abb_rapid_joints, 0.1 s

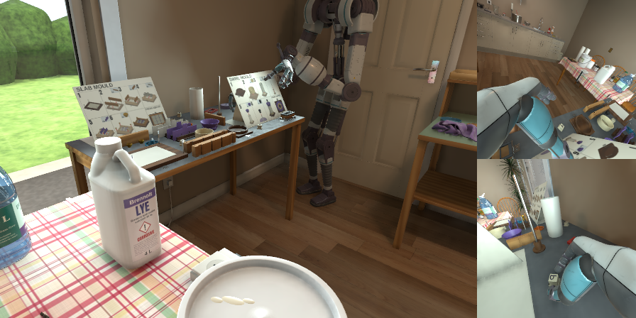R joints 19 13 -24 90 21 -44 49, 698 -11 785, 15 62 -77, 97 -23 0, 20, tips 22 30 153, 22 86 154, 9 54 93. L joints 12 12 -22 124 -43 -102 126, 581 244 999, 78 9 -61, 18 -98 9, 119, tips 21 14 152, 30 -130 154, 6 -130 154. Torso joints 568. Base. Camera 1464 1858 1304, -35 -85 -40, -93 38 1
T_ROB_R: MoveAbsJ [19.3,12.6,-23.6,89.7,20.9,-44.1,48.7], vmax, fine, tool0;
T_ROB_R: g_MoveTo 19.8;
T_ROB_R: Set_thumb [21.5,29.8,153.4];
T_ROB_R: Set_index [22.4,85.9,154.4];
T_ROB_R: Set_middle [8.5,54.2,92.7];
T_ROB_L: MoveAbsJ [11.7,11.6,-22.3,124.5,-43.2,-101.9,126.4], vmax, fine, tool0;
T_ROB_L: g_MoveTo 119.0;
T_ROB_L: Set_thumb [21.4,13.6,151.9];
T_ROB_L: Set_index [29.9,-129.7,153.6];
T_ROB_L: Set_middle [5.8,-130.2,154.5];
Set_torso [568.1];
Set_base [0.0,0.0,0.0];

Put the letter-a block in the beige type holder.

T_ROB_R: MoveAbsJ [19.5,12.9,-24.3,89.0,20.9,-43.2,49.3], vmax, fine, tool0;
T_ROB_R: g_MoveTo 19.9;
T_ROB_R: Set_thumb [21.7,29.8,153.5];
T_ROB_R: Set_index [22.1,86.2,154.4];
T_ROB_R: Set_middle [8.5,54.0,92.6];
T_ROB_L: Set_thumb [21.3,13.5,151.9];
T_ROB_L: Set_index [29.9,-129.6,153.6];
T_ROB_L: Set_middle [5.8,-130.1,154.5];
